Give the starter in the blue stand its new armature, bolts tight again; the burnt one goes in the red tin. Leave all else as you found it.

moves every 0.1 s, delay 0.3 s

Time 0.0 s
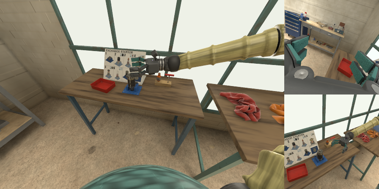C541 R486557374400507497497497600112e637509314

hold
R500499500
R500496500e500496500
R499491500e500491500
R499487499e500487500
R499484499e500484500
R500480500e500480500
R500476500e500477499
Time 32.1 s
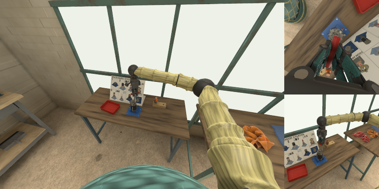C541 R484642419500600500473500596014e593588366

R499501500500450500500e500499500
R499501499500450500500e500499500
R499501499500449500500e500499500
R499501499500450500500e500500500
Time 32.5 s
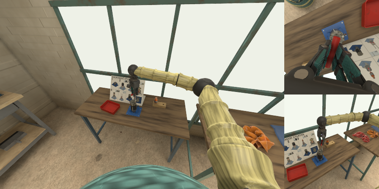C541 R484642419500600500431500572014e593587366

R499501499500450500500e500500500
R499501499500449500500e500500500
R499501499500449500500e498499501
R499501499500449500500e498499501
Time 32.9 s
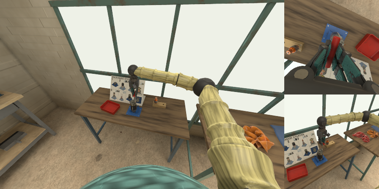C541 R484642419500600500400500506014e593587366

R499501499499450500500e500498500
R499501499499450500500e500498500
R499501499500450500500e500501500
R500501499500450500500e500502500
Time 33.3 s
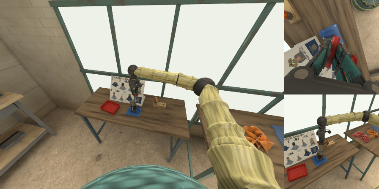C541 R484642418500600501424500435014e593586366

R500501499499449500500
R500501499499449500500e500500500
R500501499500450500500
R500501499500450500500e501499500
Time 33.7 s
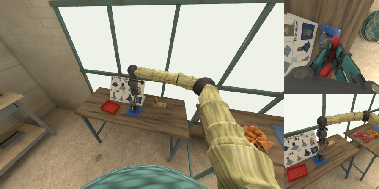C541 R484643418500600501488501401014e593586366

R500501499499450500500e500503500
R500501499499450500500
R500501500499450500500e500499500
R500501499499450500500e500501500
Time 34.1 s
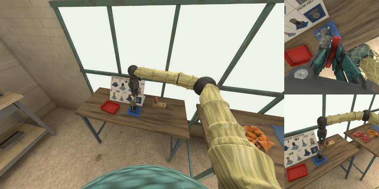C541 R484642418500600501560501420014e593584366

R500501499499450500500e500501500
R500501500499450500500e500500500
R500501500499451500500e500500500
R500501500499451500500
